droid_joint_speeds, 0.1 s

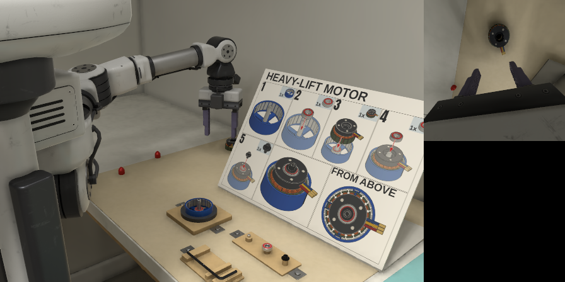R joints -48 98 85 71 83 98 136, 844 125 930, -1 -2 -100, 34 -94 1, 64. Torso joints 571. Base. Camera -76 -526 1332, 75 56 -36, 59 -80 0

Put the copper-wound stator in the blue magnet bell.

[0.38, -0.04, 0.09, -0.58, 0.10, -0.07, 0.15, 0.41, 0.000, 0.000, 0.000, 0.00]
